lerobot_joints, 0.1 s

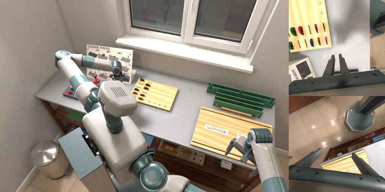R joints 106 71 -93 122 -79 98 -129, 470 -393 333, 0 0 -100, 0 100 0, 128. L joints 52 95 -76 123 -101 68 -28, 357 537 117, 0 0 -100, -85 -52 0, 17. Torso joints 722. Base. Camera -101 -451 1330, 36 53 -77, 80 -60 -4
{"right_j1.pos": 105.6, "right_j2.pos": 70.9, "right_j3.pos": -92.5, "right_j4.pos": 121.8, "right_j5.pos": -79.2, "right_j6.pos": 97.7, "right_j7.pos": -128.5, "right_grip.pos": 100, "left_j1.pos": 51.5, "left_j2.pos": 94.7, "left_j3.pos": -75.6, "left_j4.pos": 123.1, "left_j5.pos": -101.0, "left_j6.pos": 68.3, "left_j7.pos": -27.8, "left_grip.pos": 14, "t1.pos": 722.0, "forward.pos": 0.0, "left.pos": 0.0, "turn_left.pos": 0.0}

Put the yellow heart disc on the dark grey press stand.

{"right_j1.pos": 105.6, "right_j2.pos": 71.0, "right_j3.pos": -92.5, "right_j4.pos": 121.8, "right_j5.pos": -79.1, "right_j6.pos": 97.7, "right_j7.pos": -128.5, "right_grip.pos": 100, "left_j1.pos": 53.6, "left_j2.pos": 85.7, "left_j3.pos": -72.1, "left_j4.pos": 121.7, "left_j5.pos": -102.2, "left_j6.pos": 75.6, "left_j7.pos": -21.5, "left_grip.pos": 14, "t1.pos": 722.0, "forward.pos": -0.1, "left.pos": 0.1, "turn_left.pos": 0.0}
